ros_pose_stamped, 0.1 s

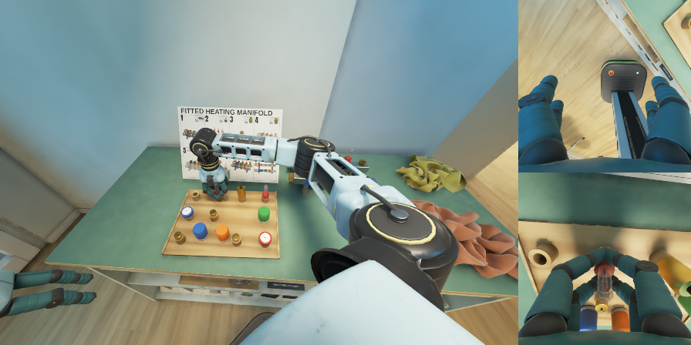R 531 -213 50, 0 0 -100, -63 -78 0, 0, tips 19 -5 130, 19 5 131, -19 5 131, -19 -5 131. L 369 184 207, 0 0 -100, 0 -100 0, 112, tips 19 66 131, 19 -66 131, -19 -66 131, -19 66 131. Base. Head -41 44. Camera 116 -54 553, 54 -48 -69, -66 -75 0
right_pose: {position: {x: 0.5315, y: -0.2133, z: 0.0502}, orientation: {x: 0.942, y: -0.335, z: -0.001, w: 0.002}}
right_gripper: {position: 0.0000}
right_thumb: {thumb_x: 0.0192, thumb_y: -0.0046, thumb_z: 0.1297}
right_index: {index_x: 0.0186, index_y: 0.0047, index_z: 0.1308}
right_middle: {middle_x: -0.0186, middle_y: 0.0049, middle_z: 0.1306}
right_ring: {ring_x: -0.0186, ring_y: -0.0046, ring_z: 0.1306}
left_pose: {position: {x: 0.3686, y: 0.1838, z: 0.2075}, orientation: {x: 1.000, y: 0.000, z: -0.001, w: 0.000}}
left_gripper: {position: 0.1117}
left_thumb: {thumb_x: 0.0186, thumb_y: 0.0661, thumb_z: 0.1310}
left_index: {index_x: 0.0186, index_y: -0.0661, index_z: 0.1310}
left_middle: {middle_x: -0.0186, middle_y: -0.0661, middle_z: 0.1310}
left_ring: {ring_x: -0.0186, ring_y: 0.0661, ring_z: 0.1310}
base: {forward: 0.0000, left: 0.0000, turn_left: 0.000}
head: {pan: -0.720, tilt: 0.762}

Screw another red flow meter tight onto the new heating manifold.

right_pose: {position: {x: 0.5287, y: -0.2192, z: 0.0759}, orientation: {x: 0.945, y: -0.326, z: -0.002, w: 0.002}}
right_thumb: {thumb_x: 0.0188, thumb_y: 0.0198, thumb_z: 0.1145}
right_index: {index_x: 0.0186, index_y: -0.0309, index_z: 0.1028}
right_middle: {middle_x: -0.0186, middle_y: -0.0317, middle_z: 0.1019}
right_ring: {ring_x: -0.0186, ring_y: 0.0310, ring_z: 0.1028}
left_pose: {position: {x: 0.3685, y: 0.1838, z: 0.2075}, orientation: {x: 1.000, y: 0.000, z: -0.001, w: 0.000}}
base: {forward: 0.0001, left: 0.0000, turn_left: 0.000}
